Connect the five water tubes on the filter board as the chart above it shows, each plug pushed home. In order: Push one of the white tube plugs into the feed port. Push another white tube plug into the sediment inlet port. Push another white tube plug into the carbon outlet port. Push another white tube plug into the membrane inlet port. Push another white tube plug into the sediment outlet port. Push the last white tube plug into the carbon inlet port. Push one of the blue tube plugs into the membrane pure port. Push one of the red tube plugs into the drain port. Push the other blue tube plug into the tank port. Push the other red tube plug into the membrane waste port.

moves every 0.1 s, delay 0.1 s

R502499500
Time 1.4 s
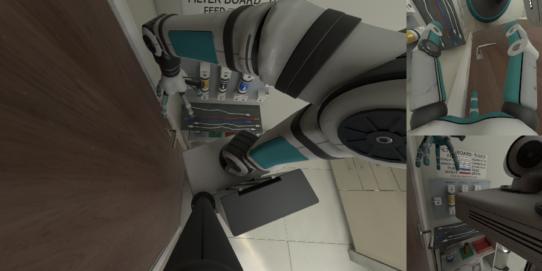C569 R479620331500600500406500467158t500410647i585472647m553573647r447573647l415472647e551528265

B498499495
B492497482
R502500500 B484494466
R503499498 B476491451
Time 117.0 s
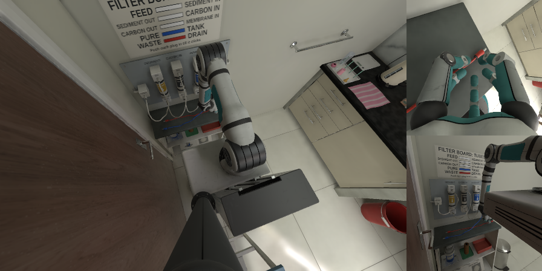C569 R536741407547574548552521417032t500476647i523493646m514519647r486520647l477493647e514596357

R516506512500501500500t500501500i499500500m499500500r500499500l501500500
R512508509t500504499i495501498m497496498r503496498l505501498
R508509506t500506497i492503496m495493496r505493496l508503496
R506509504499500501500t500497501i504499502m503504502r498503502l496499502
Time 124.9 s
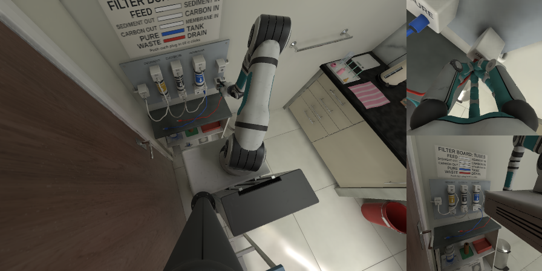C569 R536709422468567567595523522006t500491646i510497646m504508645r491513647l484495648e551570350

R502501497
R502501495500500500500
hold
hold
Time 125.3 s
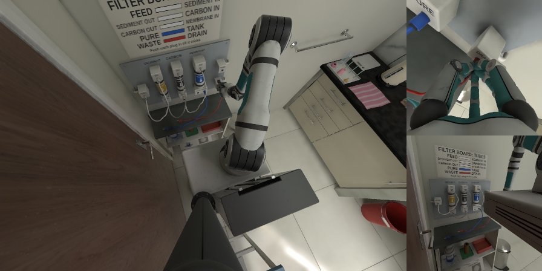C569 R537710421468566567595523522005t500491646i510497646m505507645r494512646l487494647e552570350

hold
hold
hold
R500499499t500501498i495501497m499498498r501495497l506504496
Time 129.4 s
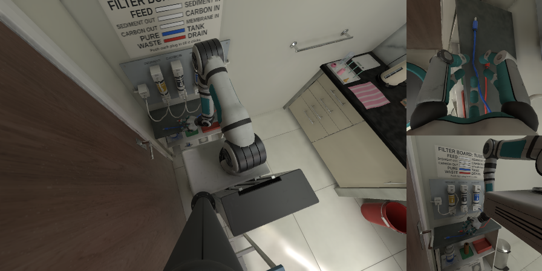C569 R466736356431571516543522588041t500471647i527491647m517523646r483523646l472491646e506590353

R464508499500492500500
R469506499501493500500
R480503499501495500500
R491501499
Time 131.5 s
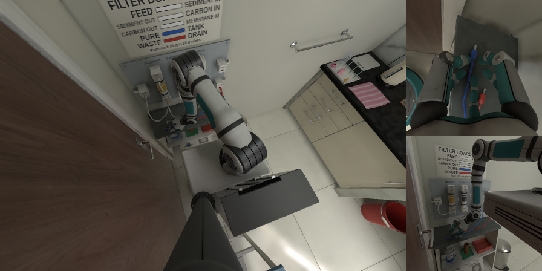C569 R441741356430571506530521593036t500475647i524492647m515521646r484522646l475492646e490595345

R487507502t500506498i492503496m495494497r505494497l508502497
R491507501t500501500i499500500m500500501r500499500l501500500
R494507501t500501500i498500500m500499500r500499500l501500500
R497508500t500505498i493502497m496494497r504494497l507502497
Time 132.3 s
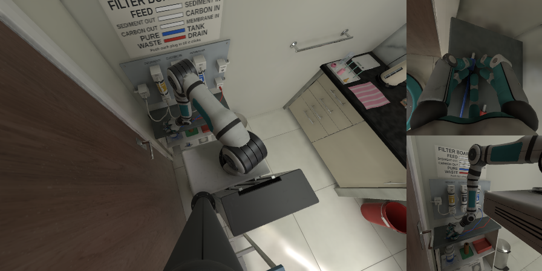C569 R433748358430571506531522592026t500479646i519494646m512517646r487517646l480494646e485602344

hold
hold
R501500499t500502500i499500500m499499500r501499500l501500500
R501501499500500499500t500506500i496502500m497496500r503496500l504501500
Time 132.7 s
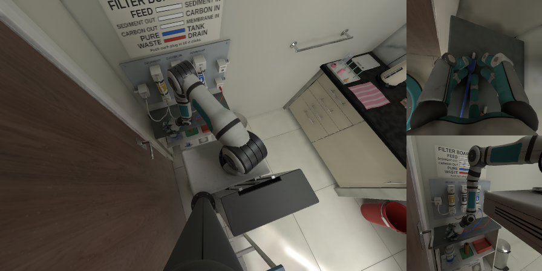C569 R433749358430571506531522592029t500478647i521493646m513518646r487518646l479493646e485603344

R501501499500500498500t500509500i492503500m495493500r504494500l507502500
R500502499500500498500t500505500i490503500m494492500r505492500l509504500
R500502499500500498500t500505500i495501500m497496500r502496500l498500500
R500502499500500498500t500504500i495501500m497496500r502495500
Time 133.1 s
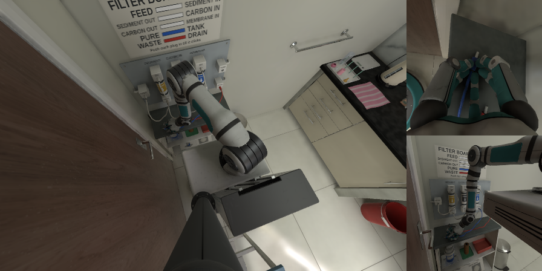C569 R433750358432573506532521592014t500485647i514495647m508512647r492513647l486494647e484603343

Rt500507497i493503496m495493496r503492496l507504496
R501500499500500499500i492503495m495493495l508505497
Rt500506496r503493495l509505497
R501498500t500505497r503493496
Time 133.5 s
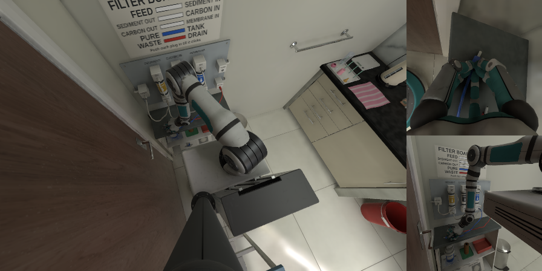C569 R433751357434575506532521592007t500489646i510496645m506508646r494512646l487495645e484603343

R502488500i494502497l507503497
R504478500500501500500
R512477498499502500500
R521482496499503501500t500498501i502499501m501502501r498498500l498500501
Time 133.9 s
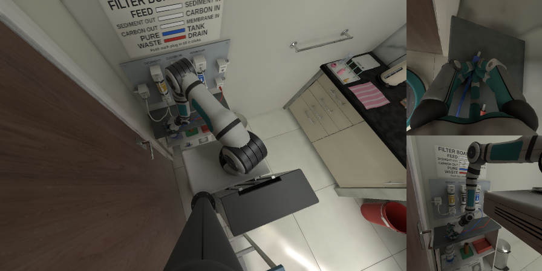C569 R433746357434575507532521592007t500490645i510497645m506508645r495512646l488496645e485598342

R526486495499503501500t500503498i495502497m496496497r502492496l505502497
R528488494499503501500m496495497
R530489494499504500500
R531489494499504500500
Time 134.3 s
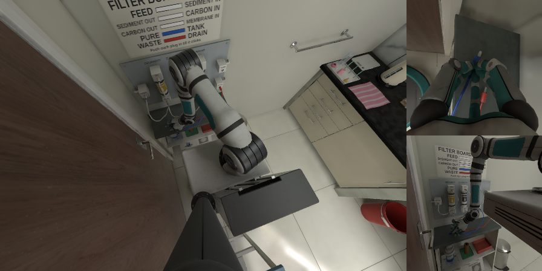C569 R445739356434574509537523590007t500489645i510497645m506508645r495512646l487495645e492590345

R533489493499504501500
R535489493499504501500
R537490493499505501500
R537490493498505501500
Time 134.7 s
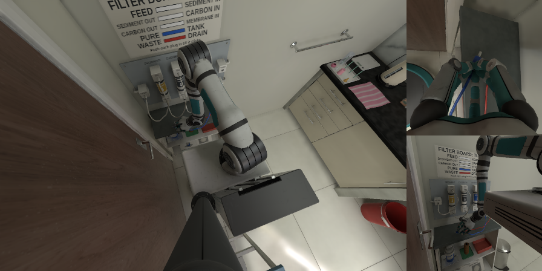C569 R459735353434574512543524587007t500489645i510497645m506508645r495512646l487495645e501586349

R539489493498505500500
R541489493499505500500
R542488494499506501500
R543486496498506501500
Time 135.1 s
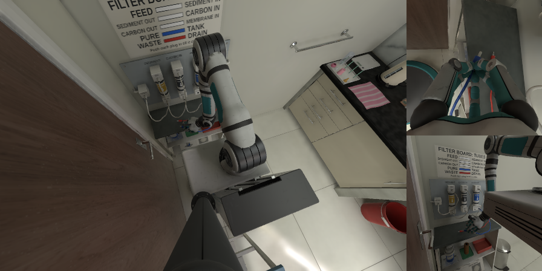C569 R476730351434574516549526583007t500489645i510497645m506508645r495512646l487495645e516583354

R545484499498507501500
R545482502499508501500
R545479506499508501500
R544476510499509500500
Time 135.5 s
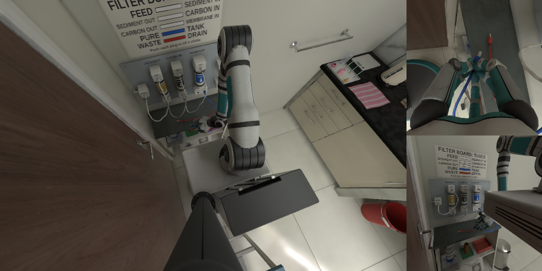C569 R493724351435573521557529577007t500489645i510497645m506508645r495512646l487495645e532578355

R540473516500510500500
R536470523500510500500
R530468529501510500500
R526468533501511500500
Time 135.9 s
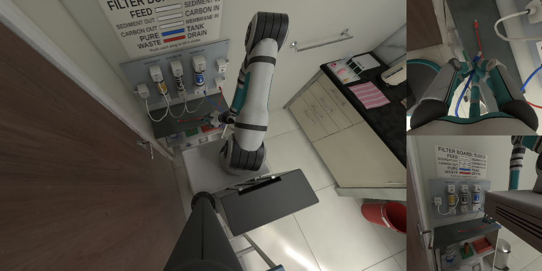C569 R510713359438573529567530568007t500489645i510497645m506508645r495512646l487495645e550566348

R522468534501512500500
R522468535501512500500
R521468535502512500500
R521469535502513499500
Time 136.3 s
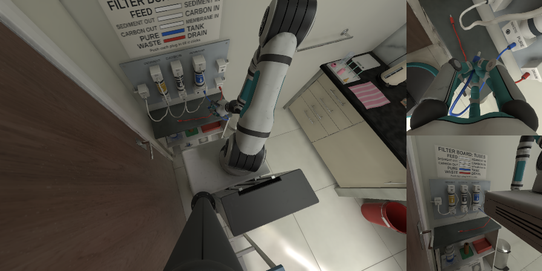C569 R521697376445572542579529554007t500489645i510497645m506508645r495512646l487495645e553550334

R520470535502514499500
R518471534502515499500
R517473533502515498500
R517474533502514498500
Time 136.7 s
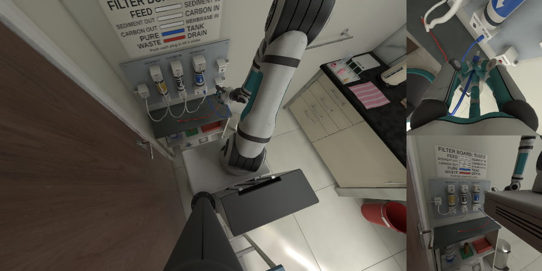C569 R530685392456572554589526537007t500489645i510497645m506508645r495512646l487495645e550543325

R516474531502514498500
R516475530502514498500
R514478527502512498500
R512481524501510498500
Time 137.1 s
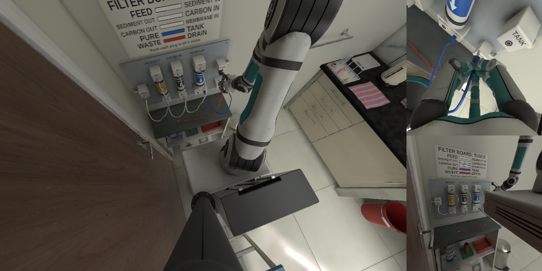C569 R536676404469571563595524521007t500489645i510497645m506508645r495512646l487495645e548540320

R508487515501507499500
R504493507501504500500
R502497502
R501498500
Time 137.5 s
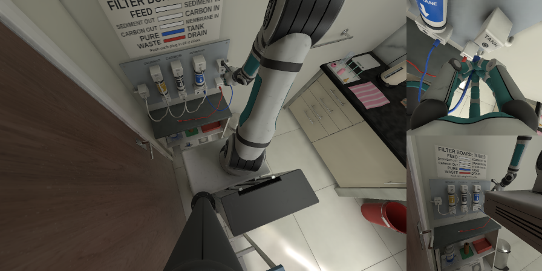C569 R540670412477571567597522510007t500489645i510497645m506508645r495512646l487495645e546539318

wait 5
R500499498
hold
hold
hold
R498496503500504500500
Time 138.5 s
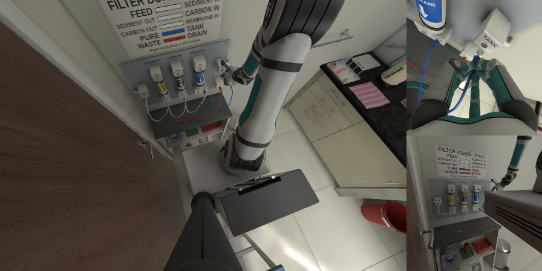C569 R540670412477571567597522510007t500489645i510497645m506508645r495512646l487495645e546538318

R495493507500506500500
R495496508500504500500
R498501506
R501504505
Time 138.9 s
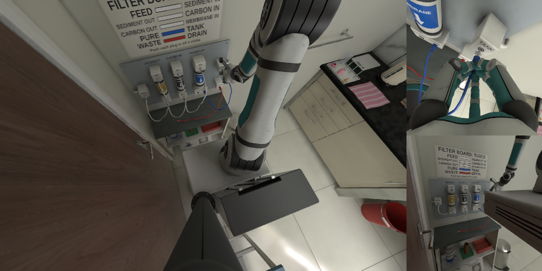C569 R538669415481571568597522504007t500489645i510497645m506508645r495512646l487495645e544539319

R501503504
R501502503
R500501502
R499500503501500500500
